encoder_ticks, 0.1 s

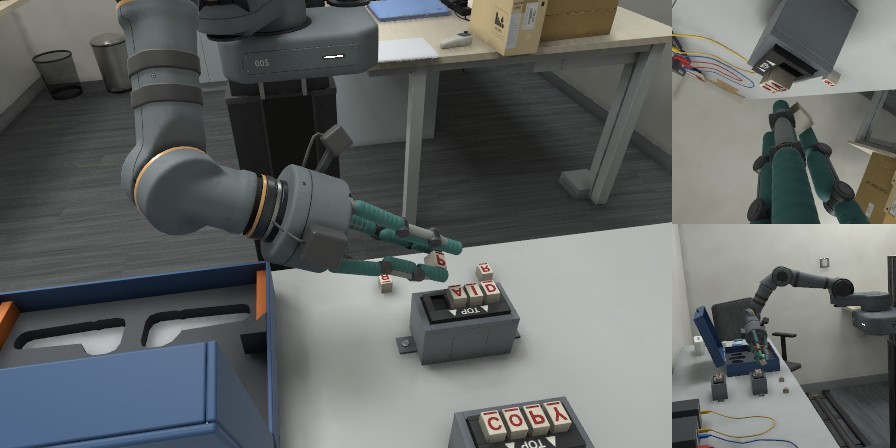R joints 25 -21 66 81 45 83 -62, 625 165 125, -3 89 -46, -26 -46 -85, 26. Torso joints 776. Camera 1015 14 490, -79 7 -61, 13 99 -5
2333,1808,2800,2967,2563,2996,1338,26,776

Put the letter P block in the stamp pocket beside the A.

2345,1829,2930,2818,2551,3149,1217,0,776
